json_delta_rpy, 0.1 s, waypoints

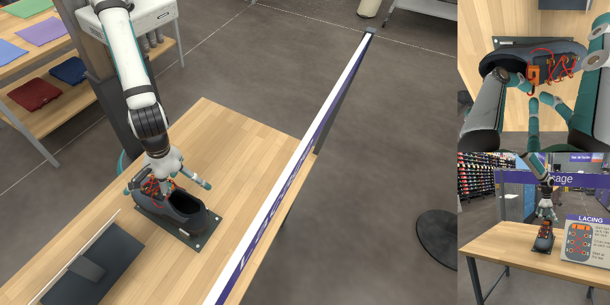R 644 -300 201, -1 0 -100, -70 71 1, 20, tips 0 -18 133, 113 -37 129, 10 14 133, -10 14 132, -113 -36 129. Base. Camera 1028 -482 849, -39 46 -80, 76 65 0

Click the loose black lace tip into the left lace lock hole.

{"arm": {"position": {"x": 0.4, "y": 0.3, "z": -4.1}, "rotation": {"roll": 0.0, "pitch": -0.1, "yaw": 0.0}, "thumb": {"thumb_x": 0.0, "thumb_y": -0.2, "thumb_z": 0.1}, "index": {"index_x": 0.3, "index_y": 0.0, "index_z": -0.2}, "middle": {"middle_x": 0.2, "middle_y": 0.2, "middle_z": 0.2}, "ring": {"ring_x": 0.2, "ring_y": 0.4, "ring_z": -0.1}, "little": {"little_x": -0.1, "little_y": 0.1, "little_z": 0.2}}, "base": {"forward": 0.0, "left": -0.2, "turn_left": -0.1}}
